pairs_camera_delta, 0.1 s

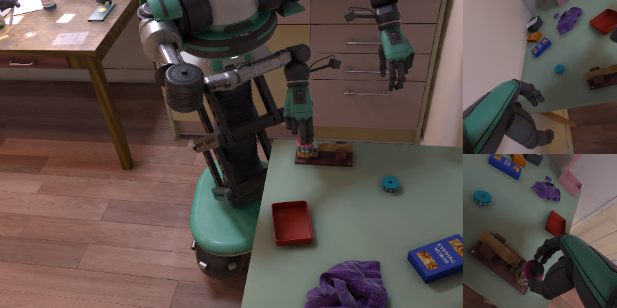R 208 -55 1388, 13 73 67, -6 68 -73, 34, tips 15 22 124, 24 71 125, 6 71 125, -10 41 66, -22 39 60. L 435 -206 1376, 12 74 67, -19 -64 74, 54, tips 15 -12 124, 24 -81 126, 6 -81 125, -10 -41 66, -21 -39 60. Base. Camera 993, -10 -74 -67

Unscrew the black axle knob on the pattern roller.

R: position x=+0 y=+1 z=+0 rotation rx=+3.1 ry=+19.5 rz=+19.2 thumb thumb_x=+0 thumb_y=-1 thumb_z=+0 middle middle_x=+0 middle_y=+0 middle_z=+0 ring ring_x=+0 ring_y=+0 ring_z=+0 little little_x=+0 little_y=+0 little_z=-1 | L: position x=+0 y=+0 z=+0 thumb thumb_x=+0 thumb_y=+0 thumb_z=+0 index index_x=+0 index_y=+0 index_z=+0 middle middle_x=+0 middle_y=+0 middle_z=+0 ring ring_x=+1 ring_y=+0 ring_z=+0 little little_x=+0 little_y=+0 little_z=+0 | base forward=+0 left=+0 turn_left=+0.0
